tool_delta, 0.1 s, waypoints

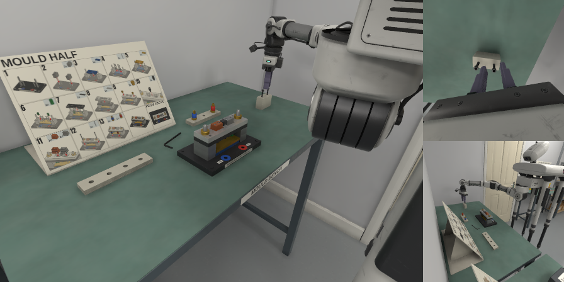R 243 326 1029, -1 100 0, 37 0 93, 29. Base. Camera 418, 2 51 86, 100 -4 0

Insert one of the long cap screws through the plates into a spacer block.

R500500505500499499471 B500500500
